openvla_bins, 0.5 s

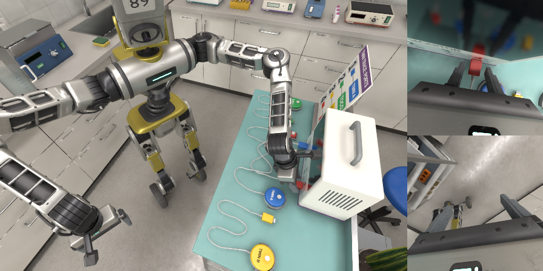R -276 291 605, 3 61 79, -80 48 -35, 110. L 324 166 724, 49 67 56, -38 74 -56, 46. Base. Camera 731, -2 -61 -79

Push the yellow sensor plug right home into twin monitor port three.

128 128 128 128 128 128 255 95 121 105 127 131 128 106 128 128 128
